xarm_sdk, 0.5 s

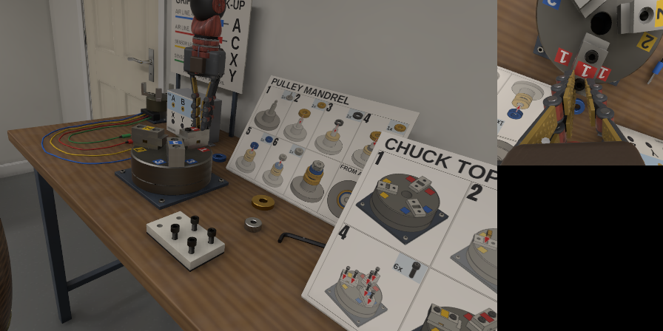R 598 -271 150, 0 0 -100, -4 100 0, 14. Camera -149 -656 408, 87 28 -41, 35 -93 11
arm.set_servo_cartesian([598.2, -271.4, 150.4, 179.9, -0.2, -177.8])
arm.set_gripper_position(88)

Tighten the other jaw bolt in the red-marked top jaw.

arm.set_servo_cartesian([597.7, -271.9, 149.3, 179.9, -0.2, -133.5])
arm.set_gripper_position(185)
